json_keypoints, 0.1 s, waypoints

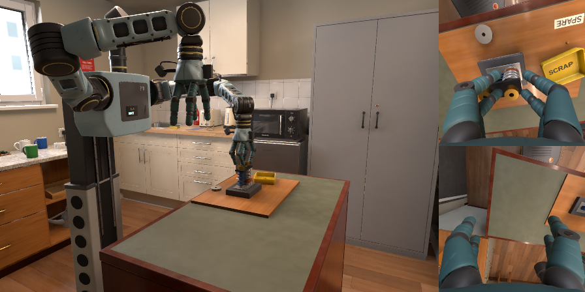R 481 -338 1200, 0 0 -100, 0 100 0, 112, tips 19 -66 131, 19 66 131, -19 66 131, -19 -66 131. L 518 111 992, 0 0 -100, 42 91 0, 33, tips 18 25 131, 19 -24 131, -19 -24 131, -19 24 131. Base. Camera 737 -995 1253, -27 95 -18, 96 27 -1
{"right": {"points": [481.5, -338.5, 1319.8, 481.3, -404.2, 1199.6, 481.3, -272.5, 1199.9], "thumb": [18.6, -65.9, 131.2], "index": [18.6, 65.7, 131.2], "middle": [-18.6, 65.7, 131.2], "ring": [-18.6, -65.7, 131.2]}, "left": {"points": [518.8, 111.3, 1111.5, 529.4, 135.5, 991.5, 507.2, 87.4, 991.6], "thumb": [18.1, 24.7, 130.9], "index": [18.6, -24.4, 131.0], "middle": [-18.6, -24.1, 131.1], "ring": [-18.6, 24.2, 131.2]}, "base": [0.0, 0.0, 0.000]}

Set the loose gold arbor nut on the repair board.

{"right": {"points": [482.0, -338.8, 1319.1, 482.0, -404.5, 1199.1, 482.0, -272.8, 1199.2]}, "left": {"points": [524.6, 118.2, 1112.0, 545.0, 134.0, 992.0, 503.2, 103.2, 992.1], "thumb": [18.1, 24.3, 130.9], "index": [18.6, -24.4, 131.1], "middle": [-18.6, -23.9, 131.2], "ring": [-18.6, 24.0, 131.0]}, "base": [-0.3, 0.7, 0.000]}
